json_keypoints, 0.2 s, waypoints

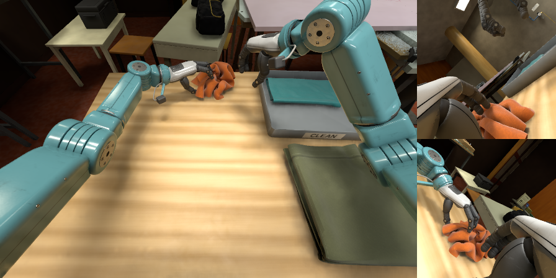R 642 -116 878, 16 8 -98, 87 46 18, 44, tips 15 17 124, 21 77 125, 4 77 125. L 759 20 765, 28 -57 -77, -34 69 -64, 64, tips 15 -7 125, 21 -86 125, 4 -86 125. Base. Head 0 55. Camera 232 0 1156, 57 0 -82, 0 -100 0
{"right": {"points": [623.4, -125.4, 996.5, 614.4, -130.3, 872.7, 670.5, -100.9, 884.2], "thumb": [15.0, 17.4, 124.0], "index": [21.0, 76.5, 125.2], "middle": [4.0, 77.0, 125.4]}, "left": {"points": [725.5, 89.2, 857.8, 744.5, 49.6, 738.4, 773.3, -8.7, 792.1], "thumb": [14.9, -7.0, 124.5], "index": [21.4, -86.2, 125.1], "middle": [3.9, -86.4, 125.0]}, "base": [0.0, 0.0, 0.000], "head": [0.000, 0.961]}

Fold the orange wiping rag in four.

{"right": {"points": [621.8, -125.2, 996.3, 613.7, -129.9, 872.4, 669.7, -101.2, 884.2], "thumb": [15.1, 17.2, 124.0], "middle": [4.1, 77.3, 125.3]}, "left": {"points": [719.2, 83.3, 861.3, 738.1, 44.7, 741.5, 767.8, -13.8, 795.0], "thumb": [15.0, -6.8, 124.5], "index": [21.4, -86.4, 125.1], "middle": [4.0, -86.6, 125.0]}, "base": [0.0, -0.4, 0.000], "head": [-0.002, 0.960]}
